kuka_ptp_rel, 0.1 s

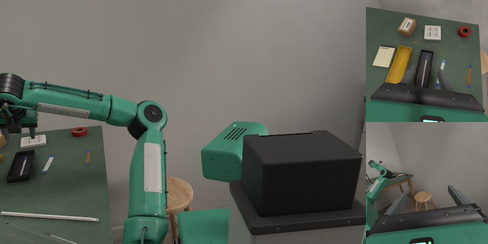R joints 51 81 22 97 -49 80 -13, 372 -485 992, 65 76 -7, 76 -64 5, 110. L joints 130 -6 67 96 -96 -102 94, 416 602 900, 58 20 -79, 19 -98 -10, 58. Torso joints 116. Camera -535 226 1271, 93 -12 -35, -13 -99 -1

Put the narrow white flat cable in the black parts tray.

L: PTP_REL {A1 0.04, A2 0.09, A3 -0.01, A4 -0.11, A5 0.01, A6 -0.01, A7 0.01}
L: GRIP(60.9)
